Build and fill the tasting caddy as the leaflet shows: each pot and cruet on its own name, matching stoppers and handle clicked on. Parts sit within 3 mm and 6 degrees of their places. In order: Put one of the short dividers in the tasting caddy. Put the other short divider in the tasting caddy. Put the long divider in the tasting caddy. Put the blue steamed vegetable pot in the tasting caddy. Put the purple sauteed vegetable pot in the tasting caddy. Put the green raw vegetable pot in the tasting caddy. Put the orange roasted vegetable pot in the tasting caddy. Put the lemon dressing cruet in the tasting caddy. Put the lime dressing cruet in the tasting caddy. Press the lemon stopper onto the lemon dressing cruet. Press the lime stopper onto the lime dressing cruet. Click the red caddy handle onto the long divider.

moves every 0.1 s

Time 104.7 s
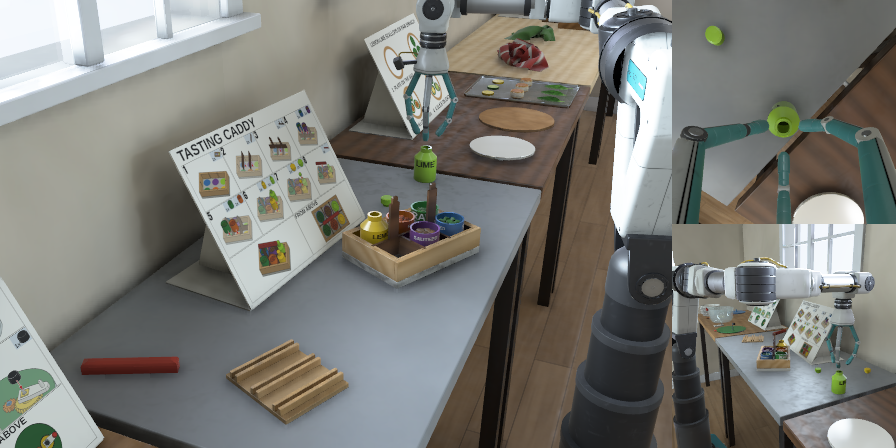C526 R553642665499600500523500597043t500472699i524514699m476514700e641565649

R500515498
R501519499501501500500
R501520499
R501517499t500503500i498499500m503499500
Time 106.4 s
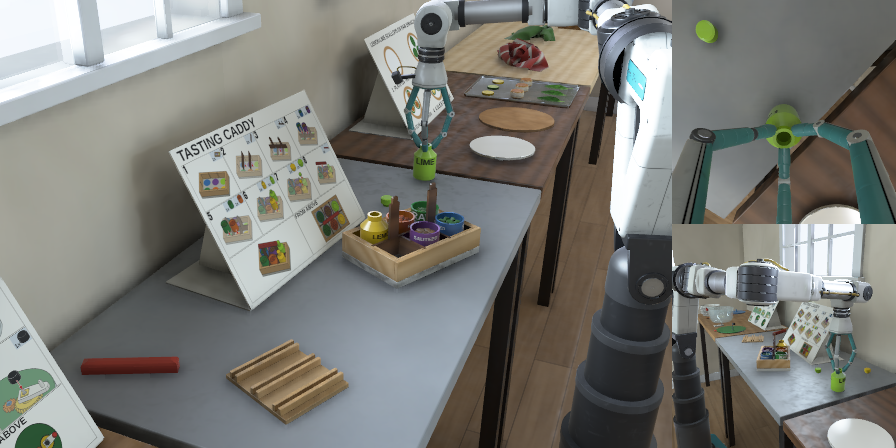C526 R552648663500600500523500597021t500483698i515508698m486509699e640565649

R494468459500496500500
R493462448500495500500t500514496i481489492m519488492
R493458439500495500500t500517495i478487491m522486491
R493457434500495500500t500519494i475485489m524485489
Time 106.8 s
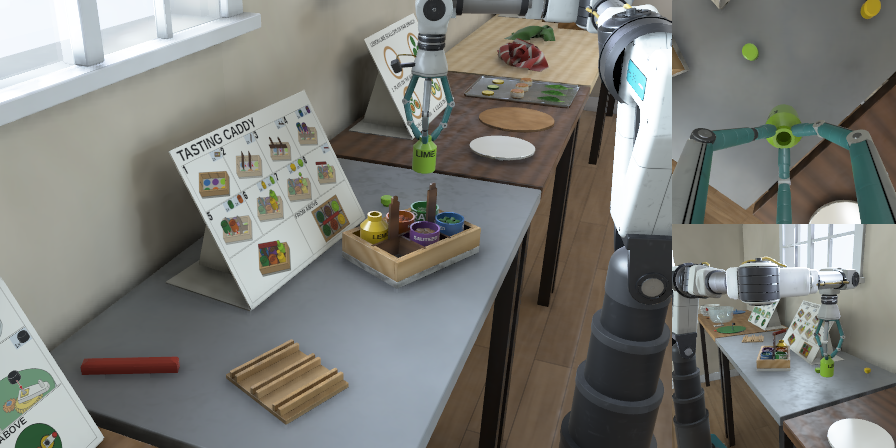C526 R550637647499600501518500598021t500483698i514508698m486509699e640565649

R494457431500495500500
R496459430500494499500
R497460429500494499500
R498462428499494499500
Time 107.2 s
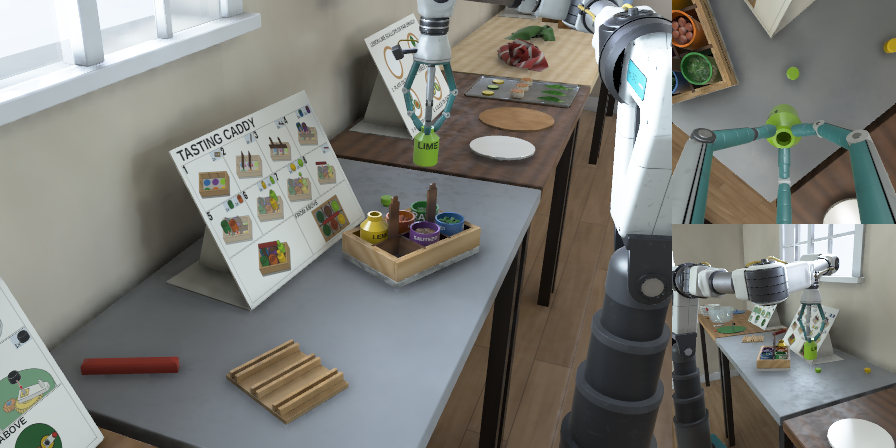C526 R548625626500600501512499599020t500483698i514508698m486509699e634565650

R498464428499495500500e466498502
R499466426499495500500
R499469425500494500500
R499474423500494499500
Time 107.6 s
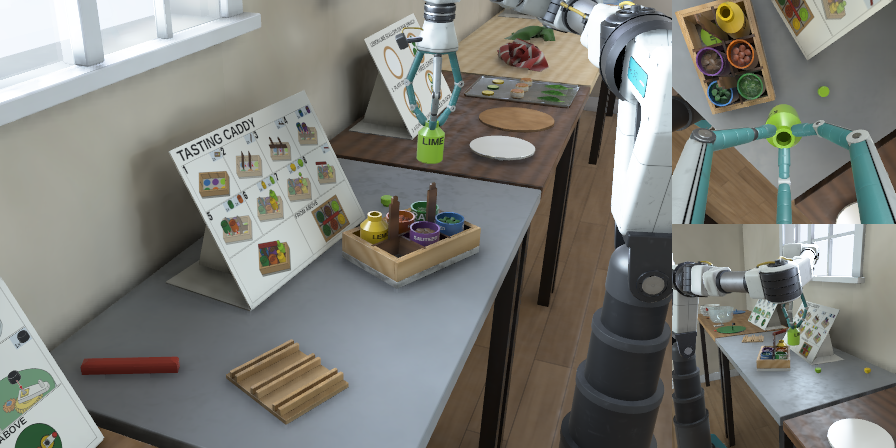C526 R547615603499600501506499600020t500483698i514508698m486509699e620565650

R498479423500494499500
R496484422499494499500
R494492421499495500500
R491500421499495500500e432483480
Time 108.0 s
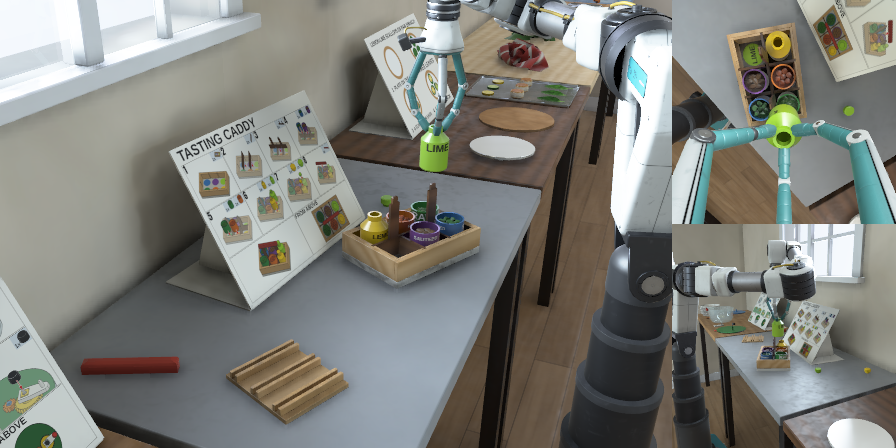C526 R546610580500600501500499600020t500483698i514508698m486509699e597566647

R486512424500495500500e433485475
R481523430500494500500e438488472
R475534439500494500500t500518494m523484489
R470542449499494500500
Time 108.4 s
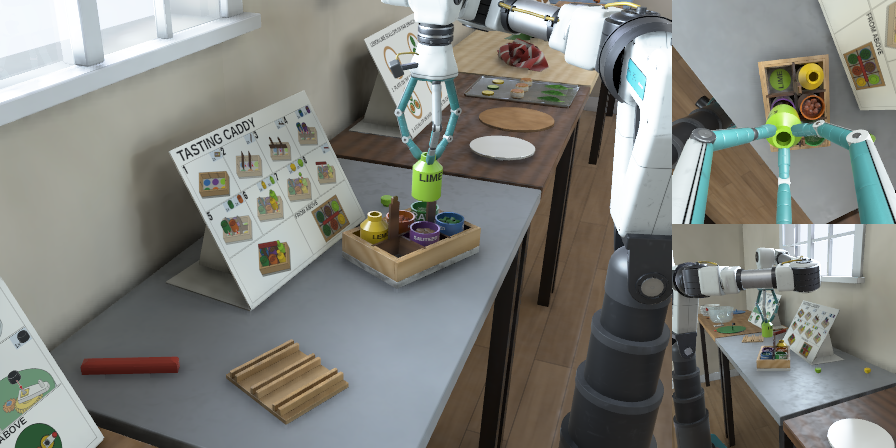C526 R539618558500600501494499600020t500483698i514508698m486508699e575562638

R470543462
R473540473499496501500
R479531483499497501500
R484523489
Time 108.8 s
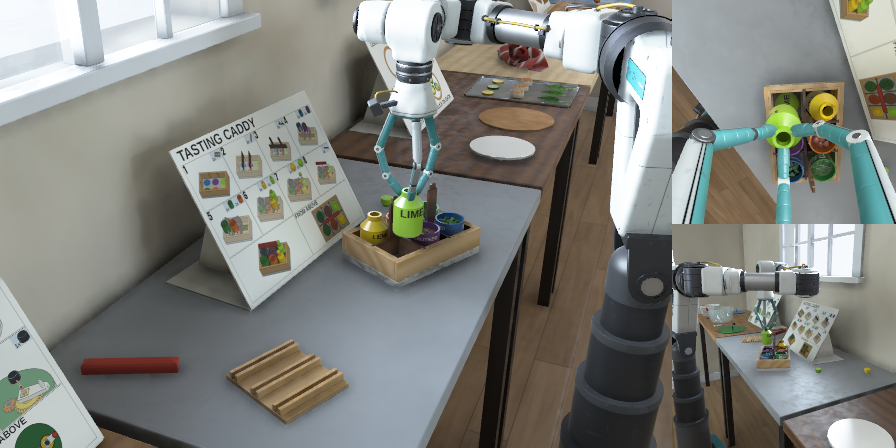C526 R531630550501600501490499599020t500483698i514508698m485508699e564568631

R489515493
R493509496500499501500
R497505497
hold
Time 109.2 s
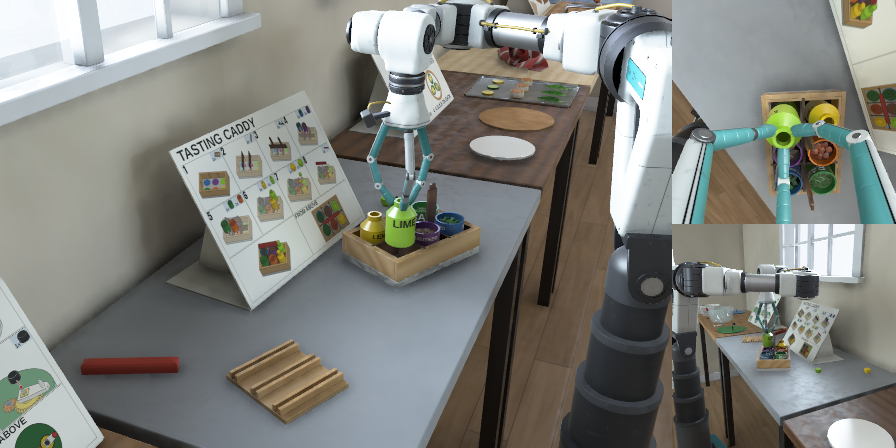C526 R528634549500600500489500599020t500483698i514508698m485508699e562570629

hold
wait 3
R501500501
R501503503
R501506504
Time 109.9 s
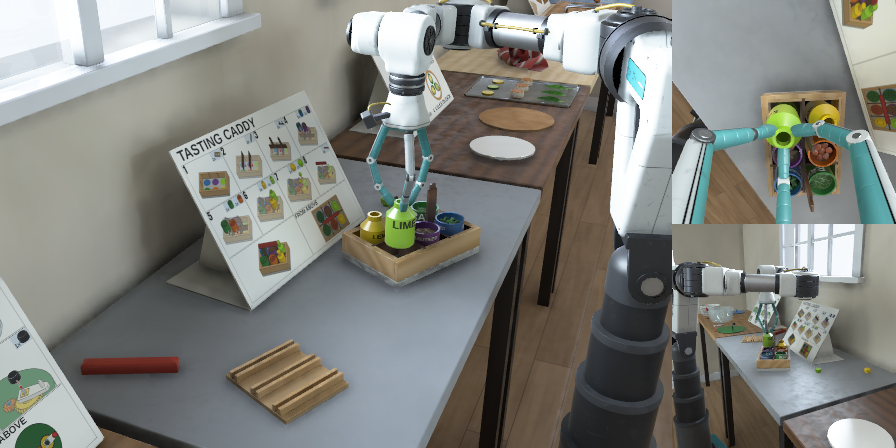C526 R528634549500600500489500599020t500483698i514508698m485508699e562571629

R501509503
R500512501
R500515500
R500519499
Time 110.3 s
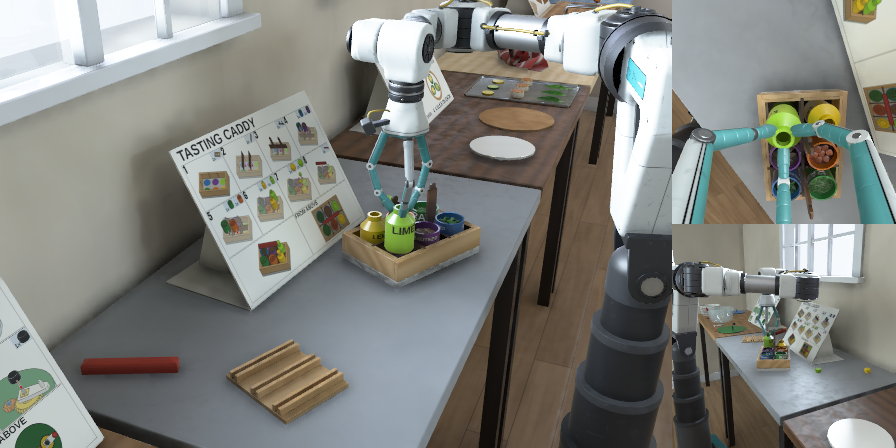C526 R528638550500600500489500599020t500483698i514508698m485508699e563572630

R501521499
R501520499t500518494i476485488m524485489
R501517499
R501512499
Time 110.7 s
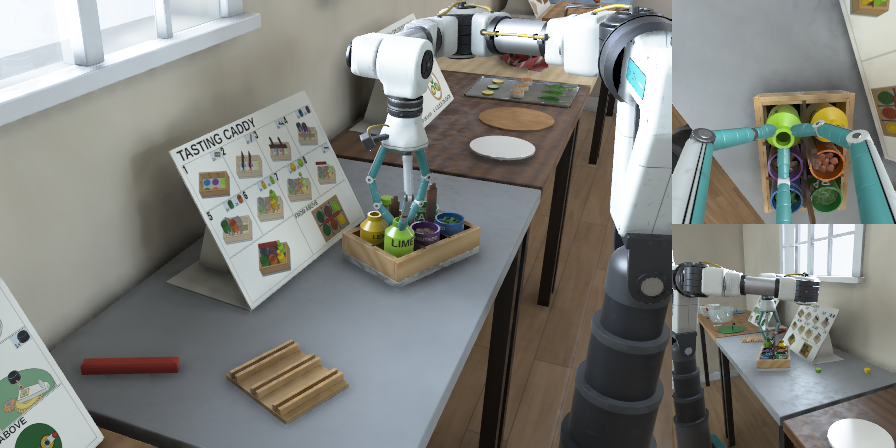C526 R528645550500600500489500599020t500483698i514508698m485508699e564575630

R501509499t500513496i481488492m518489493
Rt500505499i494496498m506496498
Rt500499500i501500500m499500500
Rt500499500i501501500m499501500
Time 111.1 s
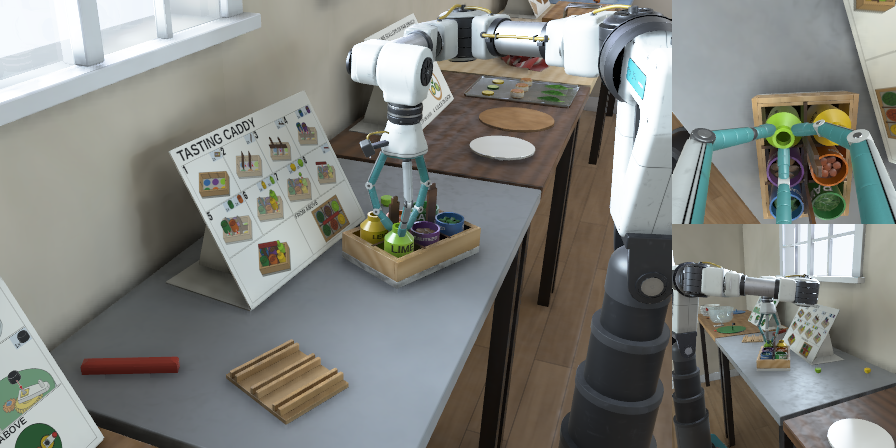C526 R528647550500600500489500599023t500482699i515508698m485509699e564577630

Rt500498500i501501500m498501500
Rt500498500i501501500m498501500
Rt500497500i502502500m497501500
Rt500498500i502501500
Rt500498500i503502500m497502500
Rt500498501i503501501
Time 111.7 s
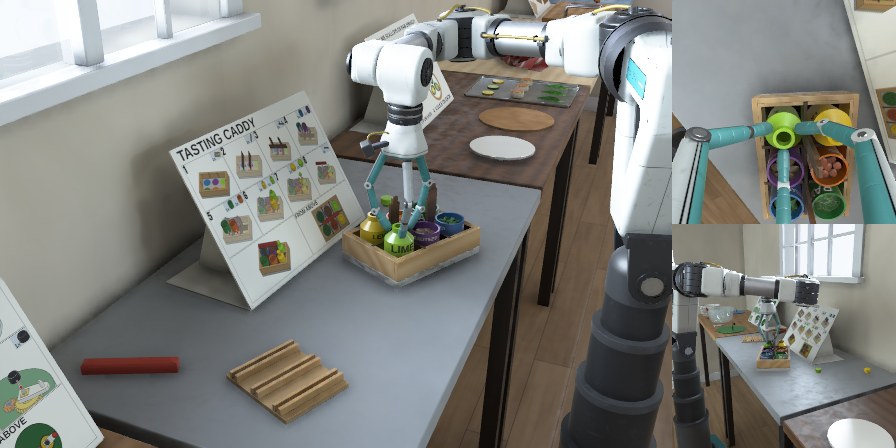C526 R528647550500600500489500599033t500477699i519511698m480511699e564577630

Rt500498501i503502501m498502501
Rt500498501
Rt500499500
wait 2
R501493499
R501486499
R500477500
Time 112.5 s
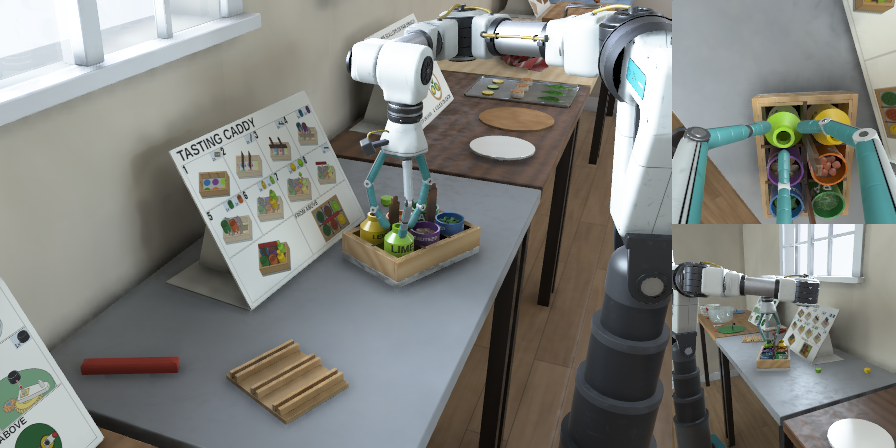C526 R528646550500600500489500599037t500475699i521513699m478513700e564576630

R500470503
R498468508
R496467515t500497500i503501500m498501500
R493467526i503502500m497502500e519483514
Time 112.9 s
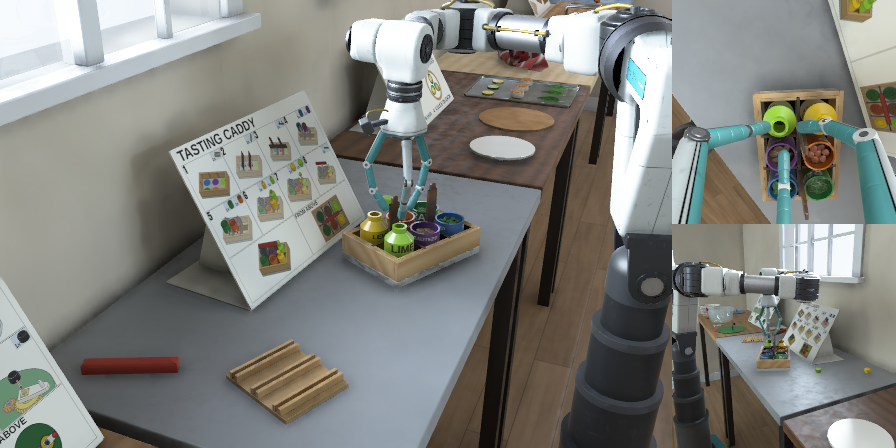C526 R527637553499600500489500599039t500474699i522513699m478513700e565572631

R490468538500500499500e527484519
R487471552e536484523
R486476562e543490526
R485482569
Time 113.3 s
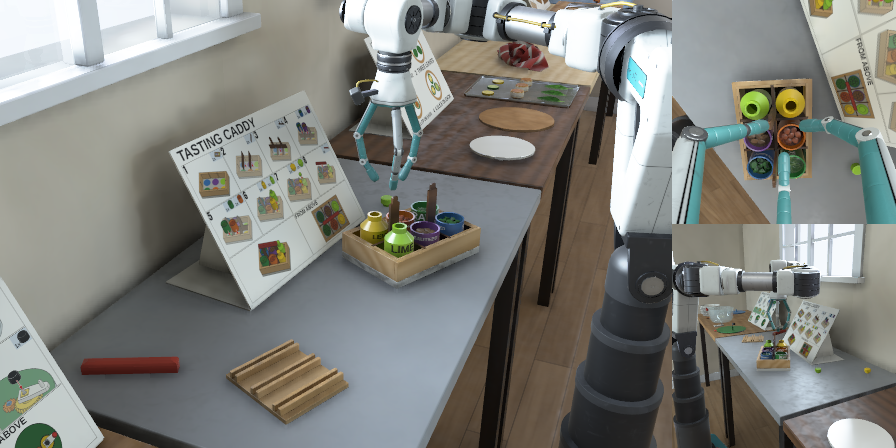C526 R523628567500600500489500599044t500472699i524514699m475514700e574567638

R485488573
R485494574
R485499575
R485505574
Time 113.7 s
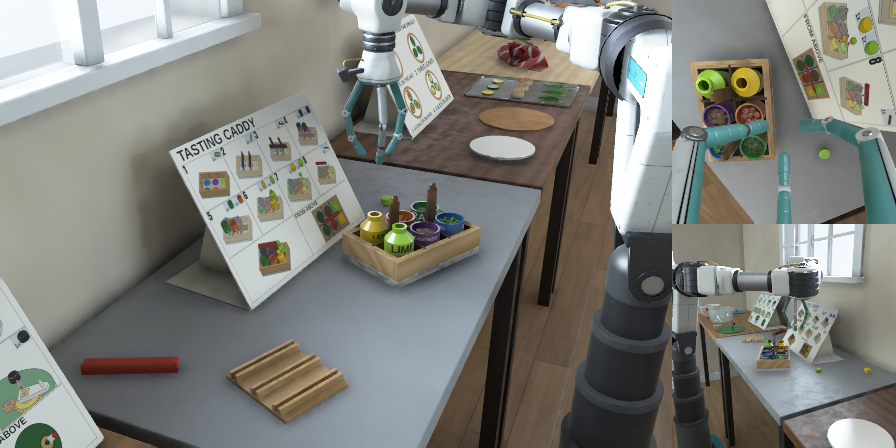C526 R518625590501600500489500599044t500472699i524514699m475514700e587567644

R485509574
R484512573
R484515573
R483518572
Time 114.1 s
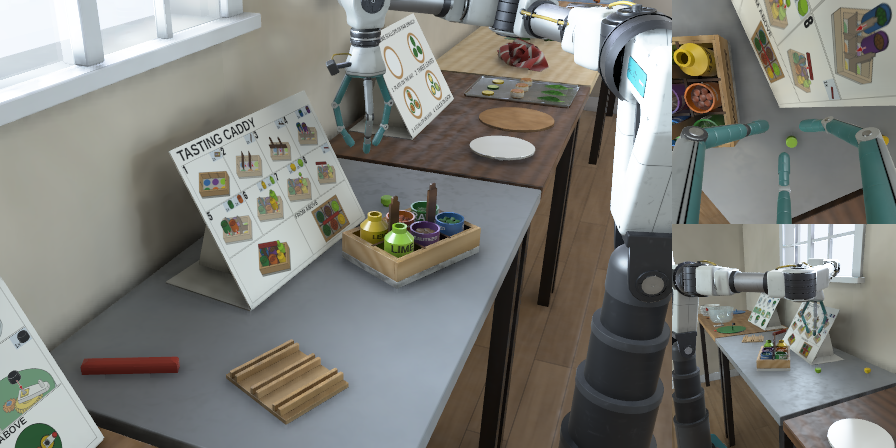C526 R513629613501600499488501599044t500472699i524514699m475514700e594568646

R483522571
R481524569
R481527568
R479529567e487506496
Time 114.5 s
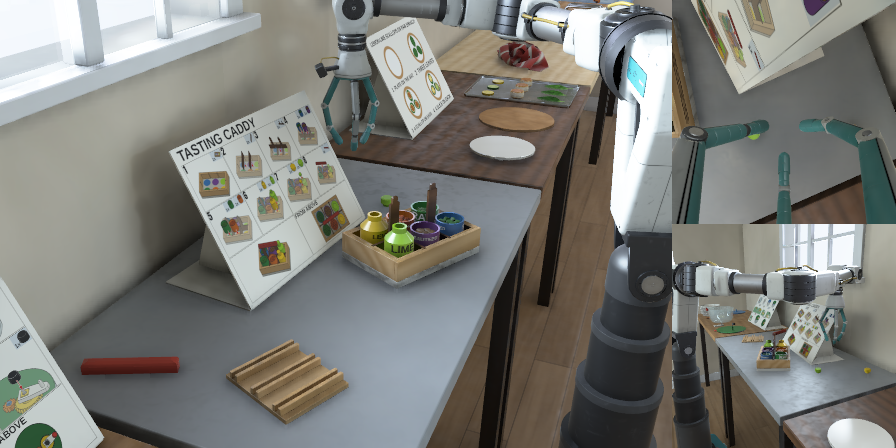C526 R507636635501600499489501599044t500472699i524514699m475514700e595570646

R478531565e483505494
R477532562501499501500e476509491
R477532559e471512488
R479530550e469513486
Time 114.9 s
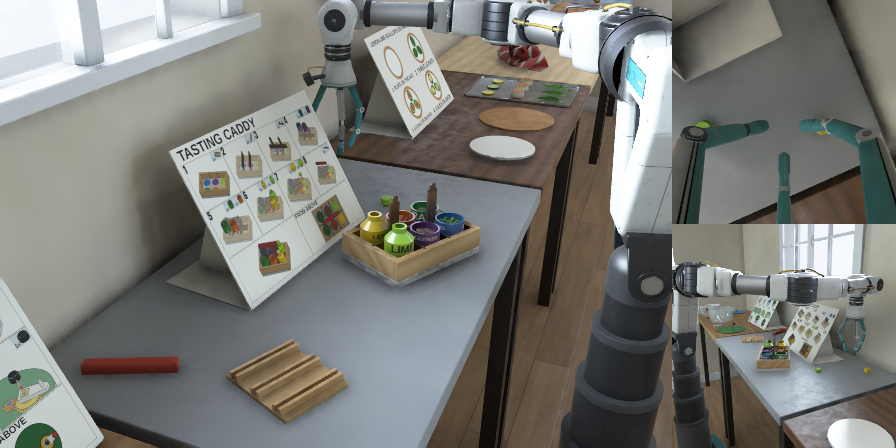C526 R500647656501600499488501599044t500472699i524514699m475514700e588572644

R482527541e468510486
R486520529e473509487
R490514520
R494508513
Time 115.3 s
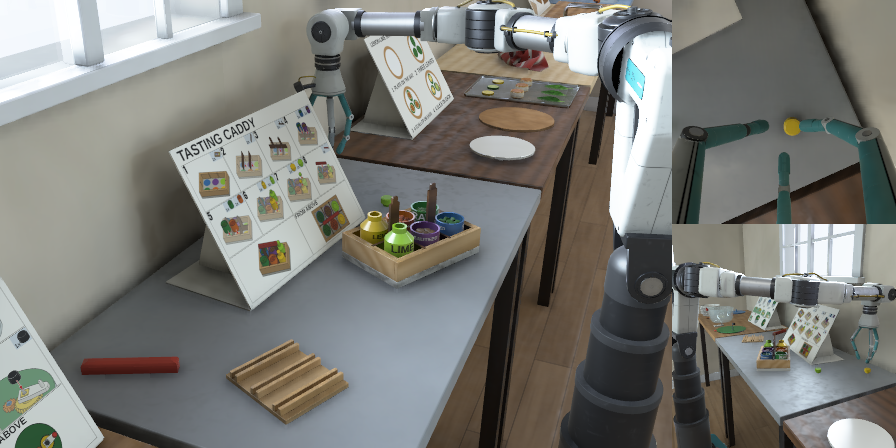C526 R494655667501600499488501599044t500472699i524514699m475514700e580575640

R497506507
R499503503
R499501500
hold
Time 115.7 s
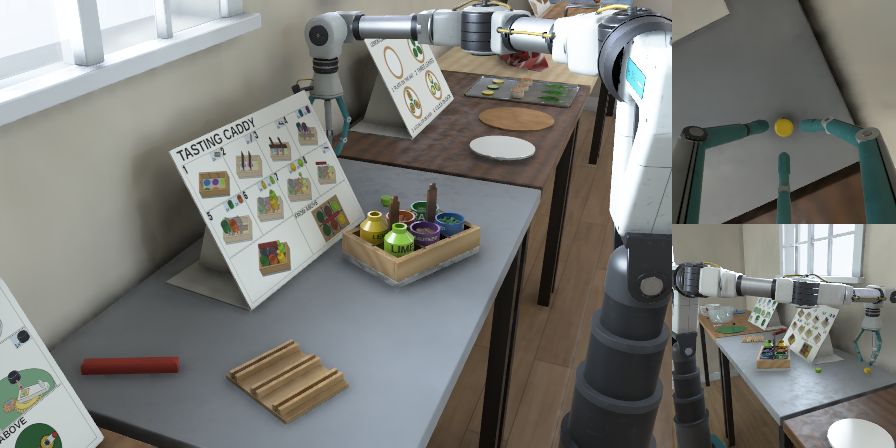C526 R493657670500600500488500599044t500472699i524514699m475514700e578575639

hold
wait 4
R502498498
hold
hold
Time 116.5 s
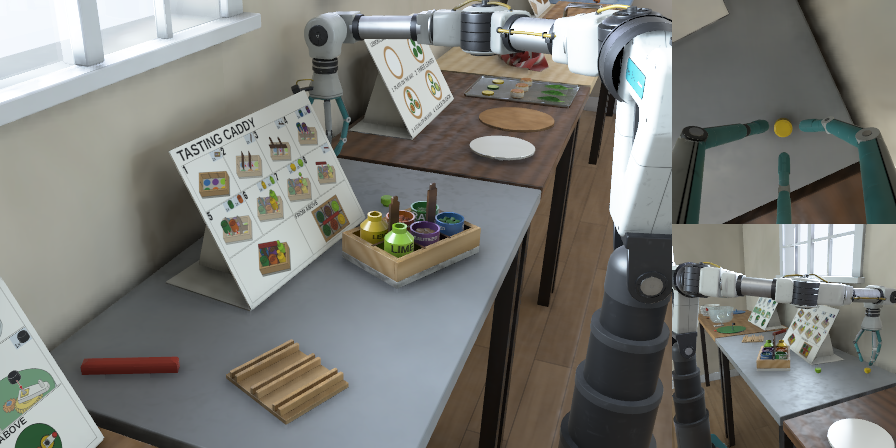C526 R493657670500600500488500599044t500472699i524514699m475514700e578575639

R502498498
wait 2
R502502499
R503508499
R503514499500501500500
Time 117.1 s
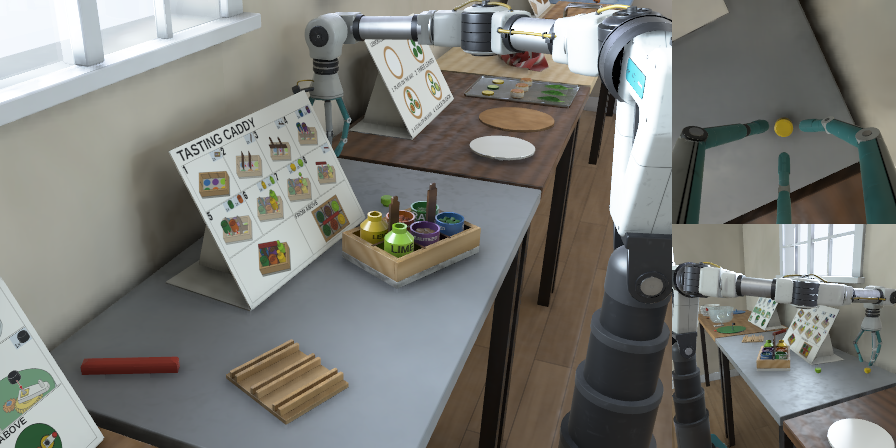C526 R493657670500600500488500599044t500472699i524514699m475514700e578576639

R503519499500501501500
R502519499
R502518499t500503500i498499500m503498500
R502514499t500508500i493496500m508495500
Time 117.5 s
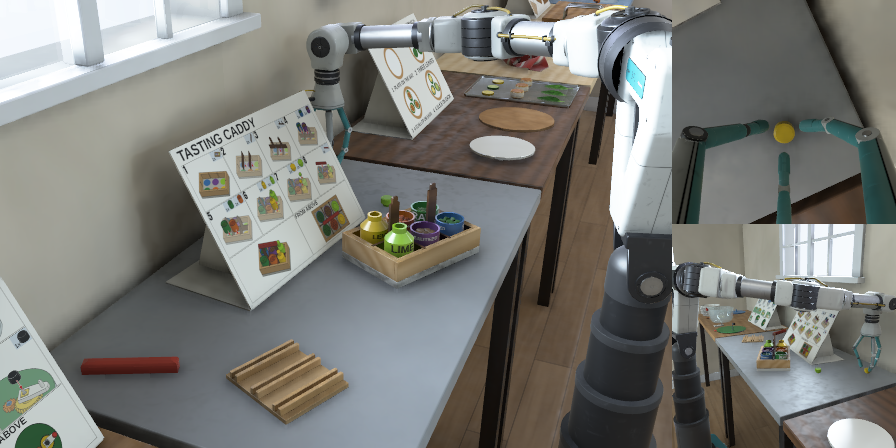C526 R494664670500600500489500599043t500473699i524514699m476514700e578578639

R501510498t500511500i490494500m510494500
Rt500503499i496497499m505497498
Rt500512496i485491495m515491494
Rt500521492i474485489m526485488
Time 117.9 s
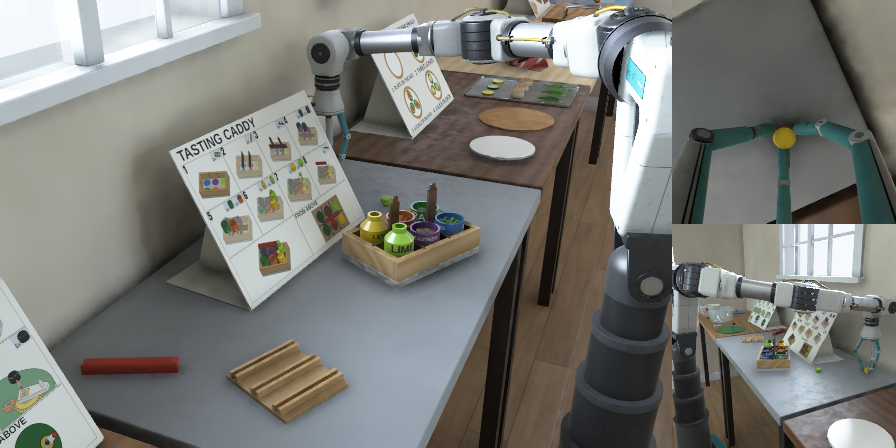C526 R494667670500600500489500599024t500481698i517509699m484509698e578580638

Rt500527490i467481485m533481485
hold
hold
R502492498t500524491m532481485
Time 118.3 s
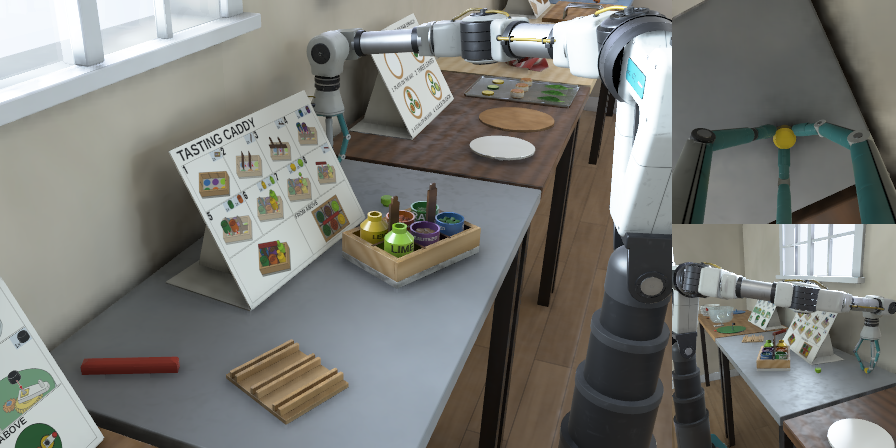C526 R494667670500600500489500599022t500483698i515509698m485509698e578580638

R503485496
R507474488
R512466478
R518458465
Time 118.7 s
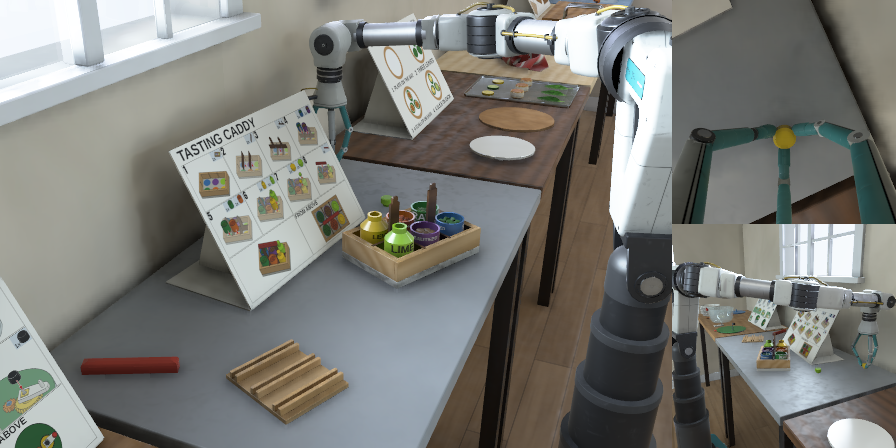C526 R495660666499600500489500599022t500483698i516509698m486509698e581577641

R522454455
R524453447
R524454442
R523457438
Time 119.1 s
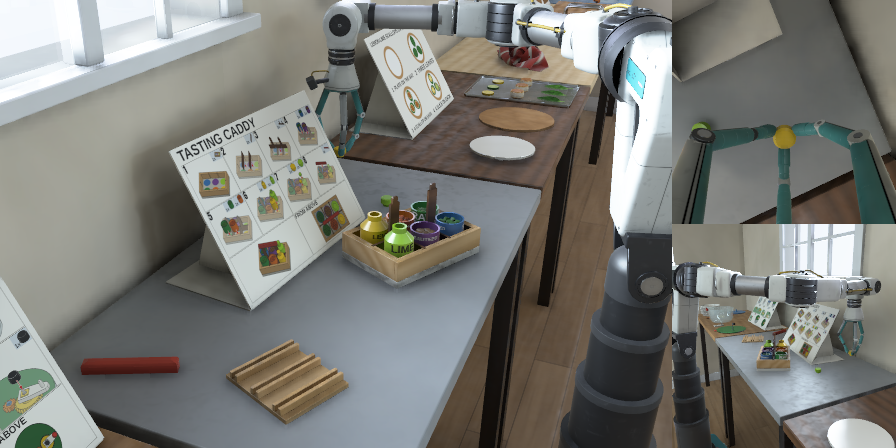C526 R502646651499600501489499599022t500483698i516509698m486509698e592572645

R522459436
R521463433
R520466432
R518470430e499492500
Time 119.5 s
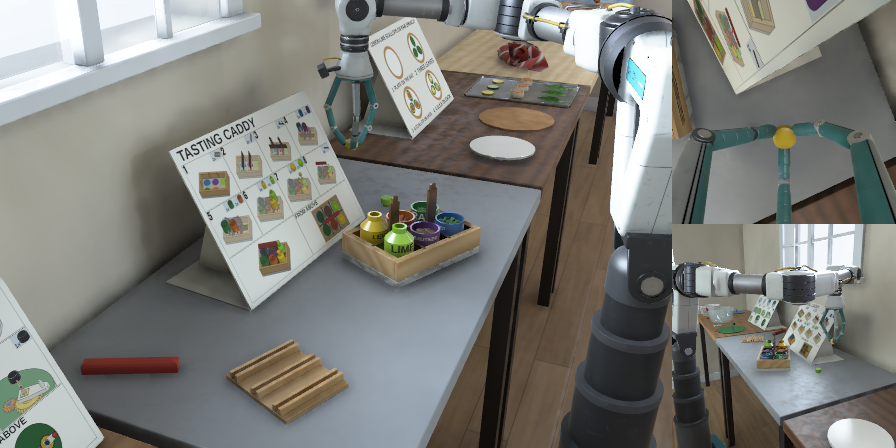C526 R508635630499600501489499599022t500483698i516509698m486509698e596569647

R516473428
R515477426i467482485
R513481425
R512486424
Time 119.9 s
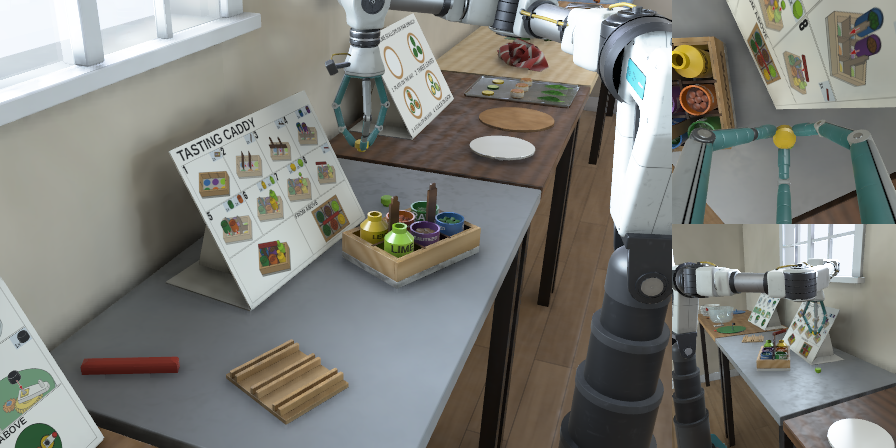C526 R513628608499600501489499599022t500483698i515509698m485508698e593567646

R510491424
R509497423
R508503424e464501484
R508511426
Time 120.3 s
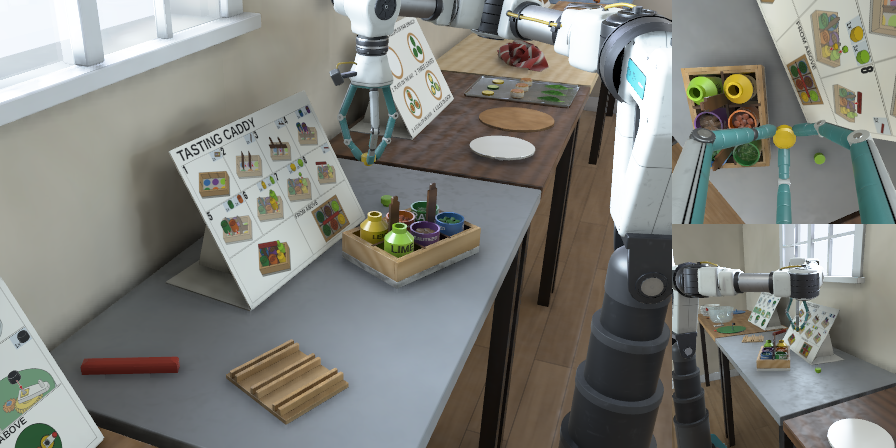C526 R515627584499600501489499599022t500483698i515509698m485508698e583568642

R507516430
R506521441
R505523453
R503522468
